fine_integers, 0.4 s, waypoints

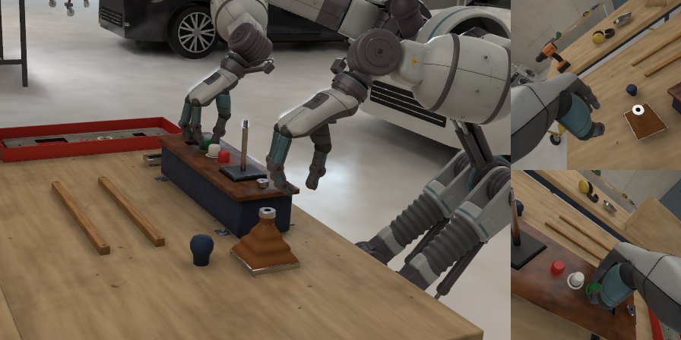R 693 78 128, 1 0 -100, 98 19 1, 19, tips 21 34 153, 29 72 155, 4 75 155. L 655 595 198, 1 0 -100, -98 -19 -1, 34, tips 21 -30 154, 30 -85 155, 6 -85 154. Base. Camera 1106 1714 606, -30 -90 -31, -95 30 6
69291,7823,12765,19904,24216,70,1915,2077,3428,15330,2915,7218,15476,447,7549,15476,65463,59515,19816,-24186,19987,-89,3442,2132,-3029,15354,2984,-8530,15451,553,-8493,15439,0,0,0

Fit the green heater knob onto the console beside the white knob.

69373,7445,14047,19912,24201,35,2691,2062,2980,15308,2792,7797,15470,447,8156,15448,65443,59526,19791,-24188,19988,-90,3435,2200,-3046,15357,3008,-8528,15442,552,-8568,15442,-11,15,4
